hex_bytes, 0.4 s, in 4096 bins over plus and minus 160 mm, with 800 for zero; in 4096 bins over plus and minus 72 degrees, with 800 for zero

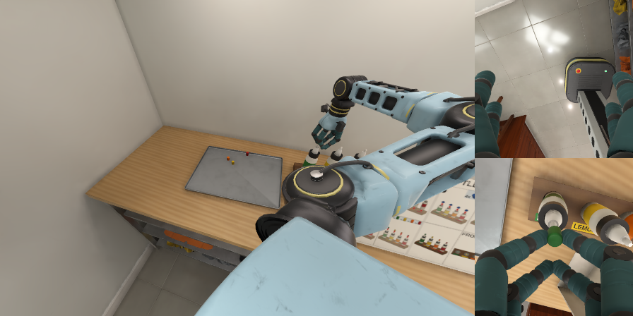R 345 405 500, 0 100 0, 100 0 8, 9, tips 19 -11 130, 19 14 130, -19 4 130, -19 -6 130. L -527 362 -126, 0 100 0, 58 0 81, 112, tips 19 66 131, 19 -66 131, -19 -66 131, -19 66 131. Base. Head -54 44. Camera 627, 0 70 72, 100 0 0

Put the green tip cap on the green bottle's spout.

8077F4882800800800FFF800800800800800800800800800800800800800800800800800800000800800800800800800800800800800800800800800800800800
